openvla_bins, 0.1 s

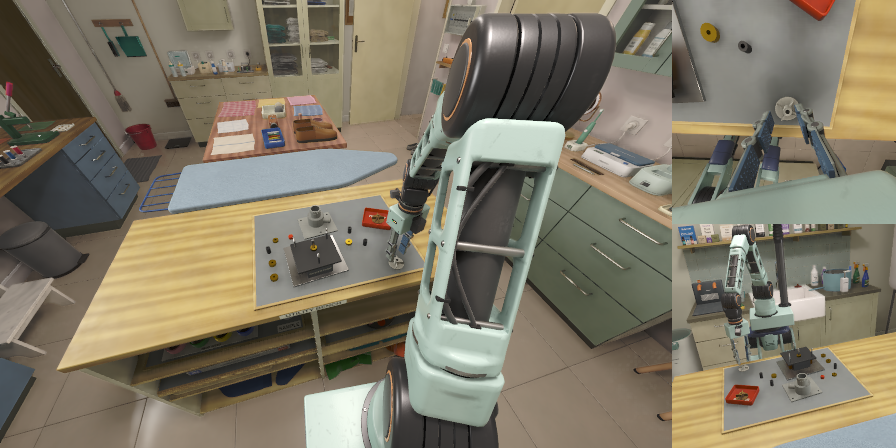R 194 85 745, -1 72 70, 85 -37 39, 40. Base. Camera 649, 0 -72 -69

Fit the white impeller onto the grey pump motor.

129 129 129 128 128 128 74 128 128 128
